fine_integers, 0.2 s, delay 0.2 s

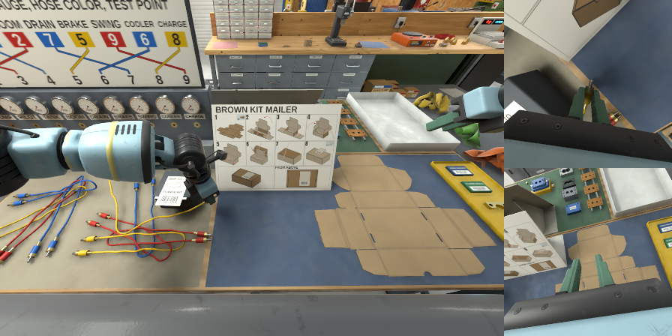R 503 -441 308, 58 0 -82, 0 -100 0, 27. L 469 135 57, 6 -6 -100, -82 -57 -1, 14. Base. Head 0 47. Camera 143 0 548, 68 0 -73, 0 -100 0
50309,-44144,30810,-29934,20,-9489,2700,46866,13464,5736,27590,-14359,1217,1372,0,0,0,6,8194

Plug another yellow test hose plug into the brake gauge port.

50294,-44134,30815,-29933,18,-9517,2700,41472,19456,10293,29231,-10808,1197,0,10,2,-2,5,8182
